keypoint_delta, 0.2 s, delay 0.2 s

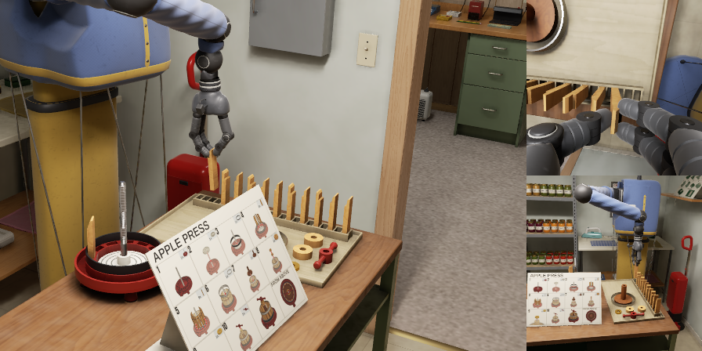R -111 755 2051, 6 100 -2, -92 6 39, 3, tips 0 -13 176, 15 13 178, -15 13 178. Camera 948, 2 37 93, 100 -5 0

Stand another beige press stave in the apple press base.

R471444404496501513503500505t500510496i500492497m500491497
